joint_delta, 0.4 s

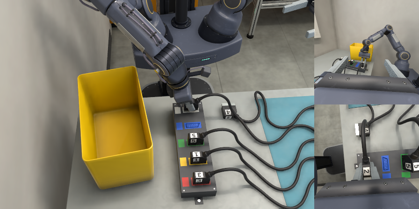R joints 12 35 32 99 -25 52 129, 474 -81 67, 3 32 -95, 99 -13 -1, 19. L joints 46 14 19 94 57 98 64, 417 237 308, 12 -99 -7, -99 -12 -1, 110. Torso joints 467. Camera 1075 -268 891, -60 8 -80, 17 98 -4

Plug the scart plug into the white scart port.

R498511493506494486502481 L499501500498500500501500
